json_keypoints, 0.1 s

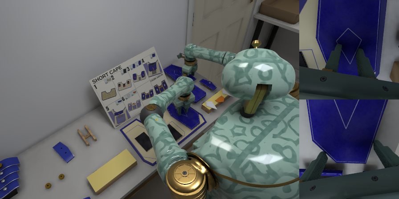R 608 -346 834, -2 1 -100, 27 -96 -1, 96. L 448 -132 825, 0 0 -100, -27 -96 0, 32. Base. Camera -51 420 1746, 56 -38 -74, -63 -78 -8
{"right": {"points": [610.6, -346.6, 954.2, 592.7, -289.8, 834.9, 624.1, -401.8, 833.6]}, "left": {"points": [448.6, -132.4, 944.9, 441.0, -157.1, 824.9, 455.2, -107.5, 824.9]}, "base": [0.0, 0.0, 0.000]}

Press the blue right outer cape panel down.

{"right": {"points": [608.4, -345.3, 964.5, 591.2, -291.4, 845.2, 621.0, -397.6, 843.9]}, "left": {"points": [448.9, -131.8, 948.4, 440.9, -156.5, 828.4, 455.0, -106.9, 828.3]}, "base": [0.0, 0.1, 0.000]}
